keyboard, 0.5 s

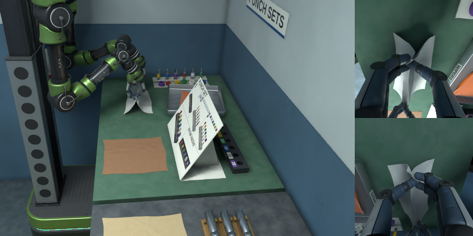R -176 883 1639, 0 100 0, -99 0 -11, 0, tips 0 -2 141, 12 9 144, -12 9 145. L -185 883 1819, 0 100 0, 99 0 13, 0, tips 0 -3 141, 12 -15 145, -12 -15 145. Base. Camera 1798, 2 52 85, 100 -4 0

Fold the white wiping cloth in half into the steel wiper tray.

R> d16 r36 s1 e1 L> d16 r35 s1 q2
